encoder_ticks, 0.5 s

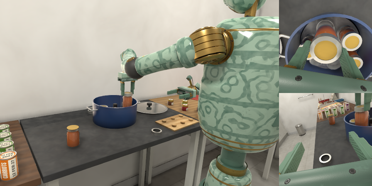R joints 20 31 -34 96 135 -64 113, 407 -40 193, 6 100 -7, 100 -6 0, 90. L joints 69 18 -57 59 100 -122 -102, 578 177 187, -1 -1 -100, -5 100 -1, 57. Torso joints 438. Base. Camera -363 817 479, 77 -59 -25, -60 -80 6
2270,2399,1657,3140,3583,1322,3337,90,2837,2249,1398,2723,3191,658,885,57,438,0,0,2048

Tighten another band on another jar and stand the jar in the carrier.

2271,2398,1657,3140,3584,1321,3337,90,2796,2233,1392,2677,3113,751,957,48,438,0,0,2048
